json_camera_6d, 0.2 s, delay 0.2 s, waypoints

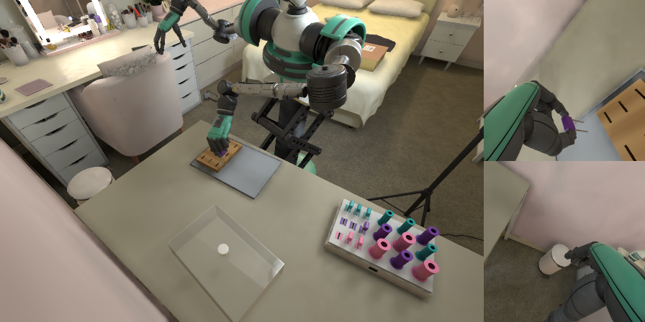R -309 -506 1053, 2 69 73, -78 47 -42, 96, tips 15 -12 123, 21 106 124, 4 106 125, -13 107 122, -28 104 102. L -72 -35 863, 21 76 61, 55 -61 57, 10, tips 15 -29 124, 15 -64 125, 6 -45 63, -10 -41 57, -21 -41 52. Base. Camera 719, -2 -69 -73
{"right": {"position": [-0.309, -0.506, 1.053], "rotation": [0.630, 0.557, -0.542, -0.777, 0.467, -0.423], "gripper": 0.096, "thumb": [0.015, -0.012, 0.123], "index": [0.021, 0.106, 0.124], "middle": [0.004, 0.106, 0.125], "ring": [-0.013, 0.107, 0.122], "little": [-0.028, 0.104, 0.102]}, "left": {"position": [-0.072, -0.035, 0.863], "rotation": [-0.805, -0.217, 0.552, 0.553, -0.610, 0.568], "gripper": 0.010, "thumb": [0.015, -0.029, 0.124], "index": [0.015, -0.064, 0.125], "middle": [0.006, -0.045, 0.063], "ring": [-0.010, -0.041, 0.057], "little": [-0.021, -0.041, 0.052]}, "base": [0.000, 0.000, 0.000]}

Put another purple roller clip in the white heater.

{"right": {"position": [-0.309, -0.507, 1.053], "rotation": [0.630, 0.558, -0.541, -0.777, 0.466, -0.423], "gripper": 0.096, "thumb": [0.015, -0.012, 0.123], "index": [0.021, 0.106, 0.124], "middle": [0.004, 0.106, 0.125], "ring": [-0.013, 0.107, 0.122], "little": [-0.028, 0.104, 0.102]}, "left": {"position": [0.015, 0.002, 0.821], "rotation": [-0.799, -0.216, 0.561, 0.559, -0.612, 0.560], "gripper": 0.000, "thumb": [0.016, -0.041, 0.121], "index": [0.018, -0.052, 0.121], "middle": [0.006, -0.045, 0.063], "ring": [-0.010, -0.043, 0.055], "little": [-0.021, -0.042, 0.050]}, "base": [0.000, 0.000, -0.001]}
